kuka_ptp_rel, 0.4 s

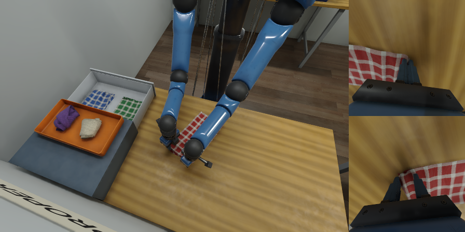R joints -11 28 77 1 -105 -57, 586 -114 31, -1 2 -100, -93 37 2, 36. L joints -19 47 40 6 -90 -93, 632 -2 14, -8 -9 -99, 93 -37 -4, 4. Torso joints 648. Base. Camera 909 60 885, -49 -22 -84, -35 94 -4

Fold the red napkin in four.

R: PTP_REL {A1 0.48, A2 1.31, A3 -2.18, A4 0.00, A5 0.84, A6 -0.43}
R: GRIP(49.3)
L: GRIP(4.1)
